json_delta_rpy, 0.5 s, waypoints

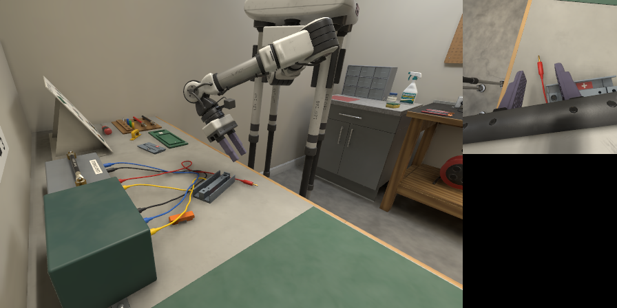R 675 43 100, -4 65 -76, 100 6 0, 46. Base. Camera 1231 335 372, -80 -45 -40, -51 86 3

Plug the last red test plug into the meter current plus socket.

{"arm": {"position": {"x": -7.9, "y": 28.0, "z": -73.1}, "rotation": {"roll": 0.0, "pitch": 0.0, "yaw": -1.7}, "grip": 0.24}}
